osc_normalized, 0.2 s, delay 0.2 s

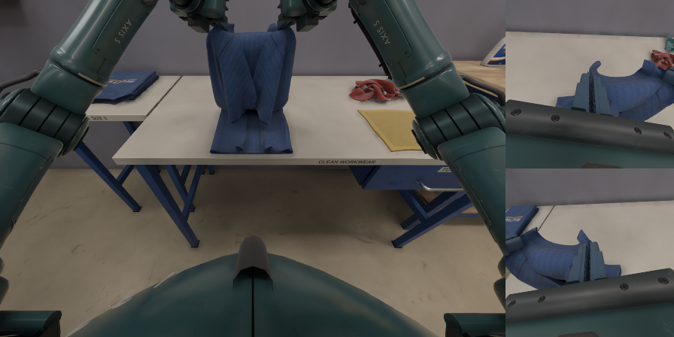R 671 -78 1109, 84 32 -43, 35 -93 -1, 5. L 676 80 1105, 84 -31 -44, -35 -94 0, 5. Base. Head 0 46. Camera 110 0 1158, 70 0 -72, 0 -100 0

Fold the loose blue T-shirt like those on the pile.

[0.000, 0.000, 0.000, 0.000, 0.000, 0.000, 1.00, 0.000, 0.000, 0.000, 0.000, 0.000, 0.000, 1.00, 0.000, 0.000, 0.000, 0.000, 0.000]
